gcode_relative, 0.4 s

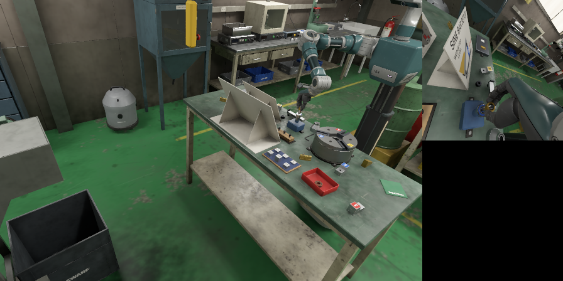R 470 -160 965, -1 0 -100, -38 -92 1, 14, tips 15 30 124, 24 58 126, 6 60 125, -10 42 56, -22 42 51. Base. Camera 1586 724 1618, -42 -70 -58, -88 47 6

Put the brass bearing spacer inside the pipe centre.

G91 G1 X-0.4 Y0.9 Z-1.5 A-0.3 B-0.2 C-13.4 S0.0
